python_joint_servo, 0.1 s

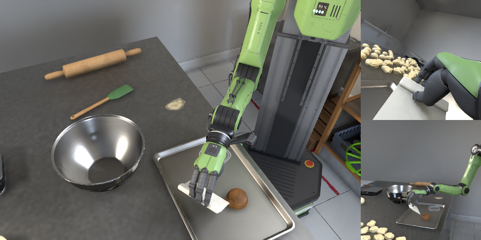R joints 18 3 88 -32 6, 686 -179 882, 61 1 -79, 79 -7 61, 20, tips 15 27 124, 23 62 126, 5 62 125, -13 60 121. Torso joints 689. Camera 1104 -86 1583, -66 -26 -71, -36 93 0
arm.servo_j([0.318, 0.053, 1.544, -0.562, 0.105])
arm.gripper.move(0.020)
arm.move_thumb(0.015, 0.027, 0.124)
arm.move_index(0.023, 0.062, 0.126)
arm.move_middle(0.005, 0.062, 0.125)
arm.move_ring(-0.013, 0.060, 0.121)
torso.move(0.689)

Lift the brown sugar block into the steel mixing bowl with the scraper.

arm.servo_j([0.317, 0.053, 1.545, -0.563, 0.105])
arm.gripper.move(0.005)
arm.move_thumb(0.021, 0.068, 0.105)
arm.move_index(0.020, 0.040, 0.117)
arm.move_middle(0.004, 0.053, 0.121)
arm.move_ring(-0.012, 0.053, 0.119)
